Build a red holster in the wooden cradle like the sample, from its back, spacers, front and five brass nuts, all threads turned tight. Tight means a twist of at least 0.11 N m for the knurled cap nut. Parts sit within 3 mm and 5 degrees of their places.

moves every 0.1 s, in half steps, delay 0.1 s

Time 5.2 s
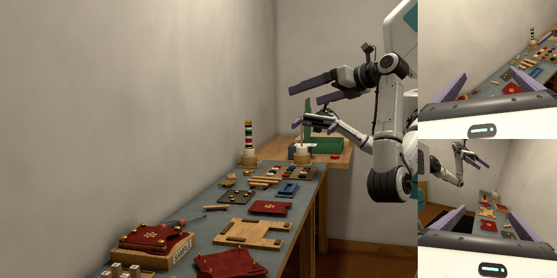C510 R596566674457507410410485542128e685600712 L569527577431529566572528563128e603575502

hold
B505500495
B518500485
B533499473
B542499466
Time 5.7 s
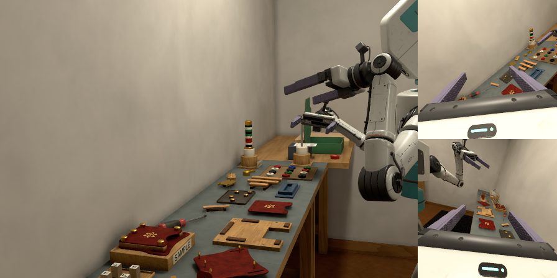C510 R594566679454507412412485545128e685600714 L564527583432529568574529561128e598575505

R499502504 L497502506 B541499467
B529499476
L503498497 B512499489
R503496494 L505496494
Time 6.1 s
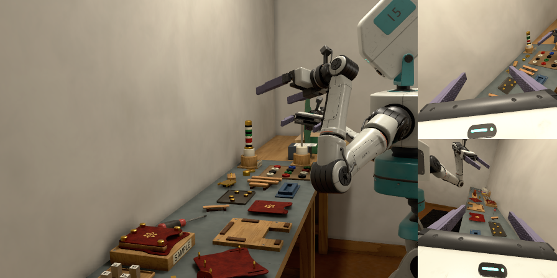C510 R588566697446507416416486552128e682600724 L549528604439530573579528554128e575575524

hold
hold
hold
hold
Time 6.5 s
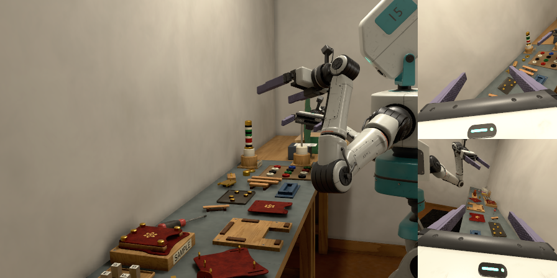C510 R588566696446507416416485552128e682600724 L550527603439529573579529555128e575575524

hold
hold
L488512495494494492500
L478524488488486483500
L474530484487482479500
